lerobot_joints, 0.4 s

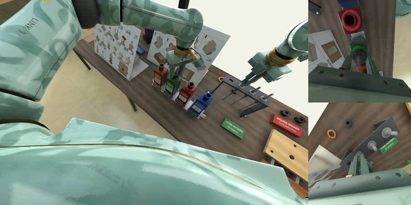R joints 100 57 -100 98 121 -99 -50, 490 -328 192, 0 0 -100, -86 -51 0, 7. L joints 103 6 -108 81 125 -89 134, 481 -13 177, 0 0 -100, -57 82 0, 37. Torso joints 353. Base. Camera 121 14 568, 42 10 -90, 22 -97 0
{"right_j1.pos": 99.6, "right_j2.pos": 57.3, "right_j3.pos": -100.5, "right_j4.pos": 97.7, "right_j5.pos": 120.8, "right_j6.pos": -98.8, "right_j7.pos": -50.2, "right_grip.pos": 6, "left_j1.pos": 102.6, "left_j2.pos": 5.8, "left_j3.pos": -107.6, "left_j4.pos": 81.0, "left_j5.pos": 125.2, "left_j6.pos": -88.6, "left_j7.pos": 133.6, "left_grip.pos": 34, "t1.pos": 352.9, "forward.pos": 0.0, "left.pos": 0.0, "turn_left.pos": 0.0}

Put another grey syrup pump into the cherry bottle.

{"right_j1.pos": 99.5, "right_j2.pos": 57.2, "right_j3.pos": -100.5, "right_j4.pos": 97.6, "right_j5.pos": 120.7, "right_j6.pos": -98.7, "right_j7.pos": -50.3, "right_grip.pos": 6, "left_j1.pos": 96.5, "left_j2.pos": 7.2, "left_j3.pos": -99.5, "left_j4.pos": 80.8, "left_j5.pos": 121.2, "left_j6.pos": -96.6, "left_j7.pos": 89.4, "left_grip.pos": 29, "t1.pos": 352.9, "forward.pos": 0.0, "left.pos": 0.1, "turn_left.pos": 0.0}
